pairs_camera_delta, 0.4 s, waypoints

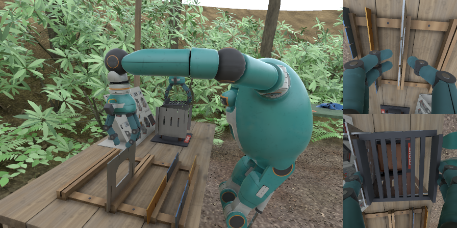R 37 -84 1154, 7 93 37, 97 2 -23, 123, tips 0 -71 146, 12 69 147, -12 69 147. L -146 83 623, 1 97 24, -97 -5 24, 25, tips 0 22 145, 12 -20 146, -12 -20 146. Base. Camera 448, 6 -96 -25

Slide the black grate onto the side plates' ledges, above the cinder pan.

R: position x=+1 y=+7 z=+1 rotation rx=+0.4 ry=-0.4 rz=-0.4 grip=-15 thumb thumb_x=+0 thumb_y=+29 thumb_z=+5 index index_x=+0 index_y=-23 index_z=+5 middle middle_x=+0 middle_y=-24 middle_z=+4 | L: position x=+0 y=+0 z=+0 grip=+1 thumb thumb_x=+0 thumb_y=+0 thumb_z=+0 index index_x=+0 index_y=+0 index_z=+0 middle middle_x=+0 middle_y=+0 middle_z=+0
